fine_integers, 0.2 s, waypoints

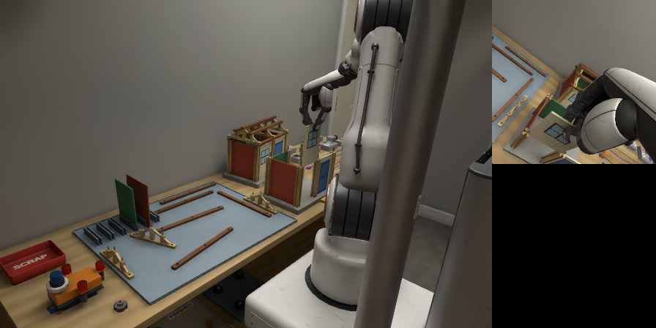R 431 -407 300, 3 1 -100, 100 4 3, 0, tips 22 57 176, 34 76 178, 9 76 178, -14 60 80, -31 59 72. Base. Camera -208 623 616, 63 -69 -36, -73 -68 4
43129,-40689,29959,21675,22530,453,0,2164,5709,17625,3368,7616,17760,929,7604,17764,-1386,6026,7965,-3100,5937,7226,0,0,0

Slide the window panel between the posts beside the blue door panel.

43129,-40689,27959,21671,22529,445,0,2455,8303,16605,3079,6387,17271,796,6339,17123,-1411,5987,7983,-3047,5934,7225,5,14,2
